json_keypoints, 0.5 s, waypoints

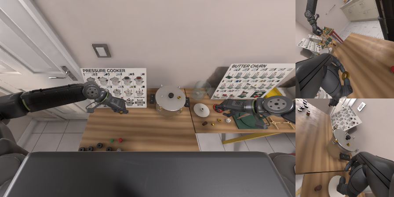R 336 -394 203, 0 0 -100, 65 76 0, 8, tips 15 25 91, 14 54 92, 5 36 62, -8 33 55, -18 33 50. L 350 149 177, -1 0 -100, 15 99 0, 9, tips 14 -25 90, 15 -55 91, 5 -38 53, -9 -35 47, -18 -35 43. Base. Head 0 58. Camera 121 -1 695, 53 0 -85, 0 -100 0
{"right": {"points": [336.3, -393.6, 322.5, 327.4, -404.4, 202.6, 345.3, -383.3, 202.5], "thumb": [14.5, 24.8, 90.6], "index": [14.5, 54.2, 92.1], "middle": [5.3, 36.2, 61.8], "ring": [-8.5, 33.3, 55.2], "little": [-17.7, 33.3, 49.8]}, "left": {"points": [350.8, 148.3, 297.3, 352.0, 163.1, 177.3, 347.6, 134.5, 177.2], "thumb": [14.3, -24.9, 90.3], "index": [15.0, -54.6, 91.1], "middle": [5.4, -38.3, 52.5], "ring": [-8.6, -35.4, 47.2], "little": [-18.2, -35.3, 43.0]}, "base": [0.0, 0.0, 0.000], "head": [-0.001, 1.012]}

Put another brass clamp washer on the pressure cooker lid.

{"right": {"points": [336.3, -394.3, 322.3, 327.4, -405.0, 202.3, 345.5, -383.6, 202.3], "thumb": [14.6, 24.9, 90.6], "index": [14.4, 54.0, 92.0], "middle": [5.2, 36.3, 62.0], "ring": [-8.6, 33.5, 54.2], "little": [-18.3, 33.3, 49.2]}, "left": {"points": [492.2, -10.8, 317.3, 490.7, -0.1, 197.3, 492.5, -20.0, 197.2], "thumb": [15.3, -35.0, 85.5], "index": [16.6, -44.3, 86.3], "middle": [5.5, -38.3, 52.4], "ring": [-8.3, -35.1, 47.3], "little": [-17.8, -34.9, 43.0]}, "base": [-0.1, 0.2, 0.000]}
